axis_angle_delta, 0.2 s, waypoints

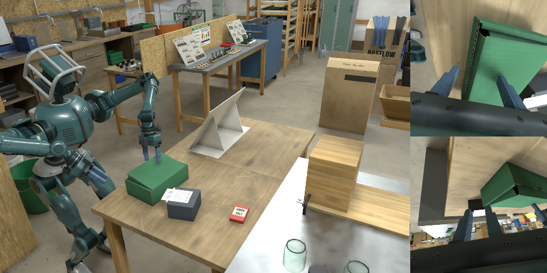R 482 -193 957, 61 37 -70, -53 85 -1, 24. L 507 84 907, 17 -20 -97, 98 -8 19, 73. Base. Camera 1421 -896 1696, -47 75 -46, 86 51 -4

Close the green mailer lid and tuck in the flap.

right position: -0.1 0.0 0.0; rotation: -0.44 -0.79 -0.43 0.5
left position: 0.0 0.0 -1.4; rotation: 0.07 1.00 -0.03 12.4; gripper: 8.4
base: 0.1 0.0 0.0
